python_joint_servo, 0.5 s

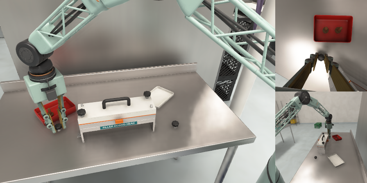R joints 29 52 75 0 53 37, 854 -458 891, 0 0 -100, -91 -41 0, 30. Torso joints 80. Base. Camera 674 234 1505, -19 -80 -57, -97 23 1
arm.servo_j([0.507, 0.904, 1.308, 0.000, 0.929, 0.647])
arm.gripper.move(0.030)
torso.move(0.080)
base.move(0.000, 0.000, 0.000)

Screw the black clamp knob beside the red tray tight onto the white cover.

arm.servo_j([0.513, 0.831, 1.309, 0.002, 1.004, 0.118])
arm.gripper.move(0.000)
